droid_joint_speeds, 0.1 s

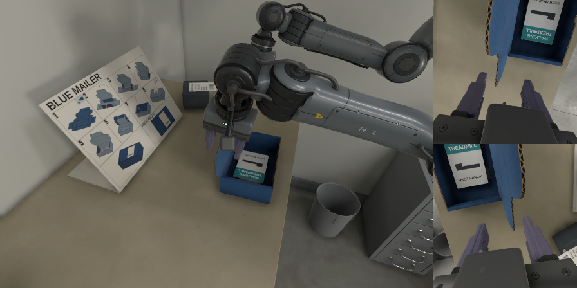R joints 30 -11 8 79 -16 -100 -75, 617 -151 206, 15 19 -97, 99 -5 15, 55. L joints 33 -11 4 74 -1 -99 -90, 630 138 207, 13 -19 -97, -99 5 -14, 55. Torso joints 608. Base. Camera 551 550 582, 17 -73 -66, -97 -25 2

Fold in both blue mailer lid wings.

[0.03, 0.06, -0.07, -0.31, 0.02, 0.27, 0.04, 0.41, 0.03, 0.01, 0.00, -0.30, -0.02, 0.28, 0.02, 0.41, 0.000, 0.000, 0.000, 0.00]
